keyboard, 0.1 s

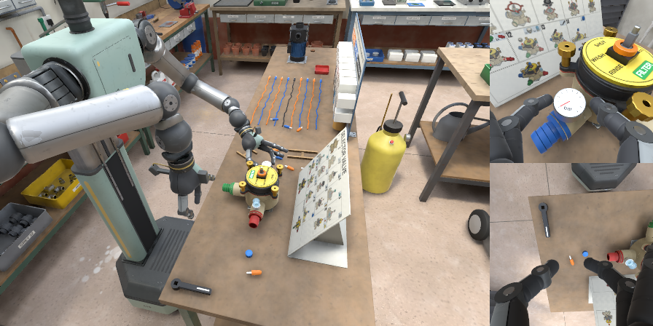R -166 568 487, 1 100 0, 21 0 98, 32, tips 0 -26 145, 23 98 133, 0 24 147, -23 103 129. L 48 743 847, 46 48 -75, -84 -3 -54, 48, tips 0 34 145, 23 -103 129, 0 -32 147, -23 -102 129. Base. Camera 857, -3 65 76, 100 5 0

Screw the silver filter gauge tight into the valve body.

-
